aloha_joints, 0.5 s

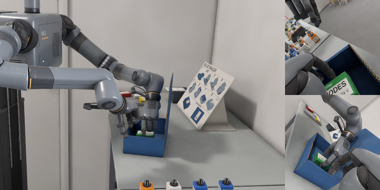R joints 21 76 -29 110 117 -48 -67, 529 -235 148, 21 22 -95, 17 95 26, 32, tips 16 13 123, 26 79 125, 6 44 75, -13 40 67. L joints 46 22 -50 84 67 -64 -33, 567 -56 66, 1 1 -100, -11 99 1, 29, tips 17 -14 124, 26 -74 125, 6 -45 64, -14 -43 57. Torso joints 747. Base. Camera 758 -1373 600, -16 95 -27, 98 18 5
[0.797, 0.392, -0.869, 1.460, 1.177, -1.112, -0.568, 0.30, 0.017, -0.014, 0.124, 0.026, -0.074, 0.125, 0.006, -0.045, 0.064, -0.014, -0.043, 0.057, 0.363, 1.327, -0.498, 1.914, 2.044, -0.844, -1.176, 0.33, 0.016, 0.013, 0.123, 0.026, 0.079, 0.125, 0.006, 0.044, 0.075, -0.013, 0.040, 0.067, 0.747, 0.000, 0.000, 0.000]

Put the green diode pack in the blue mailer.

[0.776, 0.362, -0.911, 1.361, 1.182, -1.028, -0.641, 0.15, 0.019, -0.027, 0.123, 0.025, -0.062, 0.122, 0.006, -0.045, 0.064, -0.013, -0.043, 0.057, 0.364, 1.324, -0.499, 1.910, 2.043, -0.846, -1.177, 0.33, 0.016, 0.013, 0.123, 0.026, 0.079, 0.125, 0.006, 0.044, 0.074, -0.013, 0.040, 0.067, 0.748, 0.000, 0.000, 0.000]
